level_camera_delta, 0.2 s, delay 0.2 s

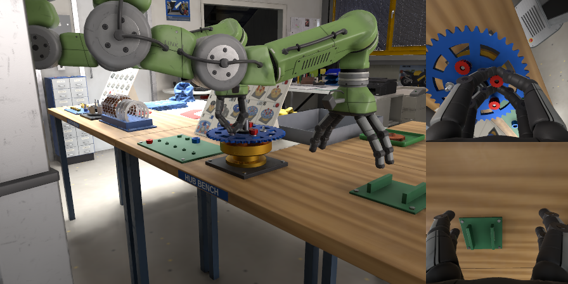R 292 222 731, 0 100 0, -60 0 80, 126, tips 19 -81 143, 18 80 143, -18 81 143, -18 -81 143. L 47 207 974, 0 100 0, -100 0 -8, 0, tips 19 5 146, 18 -6 146, -18 -5 146, -18 5 147. Base. Camera 1183, -1 25 97, 100 3 0

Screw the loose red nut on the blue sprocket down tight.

R500500500t500499500i500501500m500500500r500500500 L500501499500611500501t500484491i500525486m500524486r500474485
